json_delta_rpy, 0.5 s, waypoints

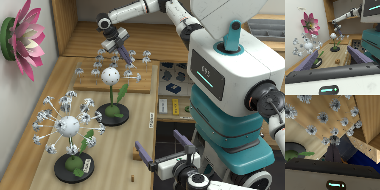R 183 -604 935, -44 6 -89, -88 -21 42, 1. L 360 79 1064, -1 -98 -17, -100 1 0, 128. Base. Camera 781 881 1924, -33 -73 -60, -91 41 1

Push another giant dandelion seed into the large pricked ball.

{"right": {"position": {"x": 150.9, "y": 34.7, "z": 34.5}, "rotation": {"roll": 30.6, "pitch": -28.0, "yaw": 0.5}, "grip": 0.00}, "left": {"position": {"x": 0.2, "y": -0.1, "z": -0.2}, "rotation": {"roll": -0.1, "pitch": 0.0, "yaw": -0.1}}, "base": {"forward": -0.1, "left": 0.0, "turn_left": 0.0}}
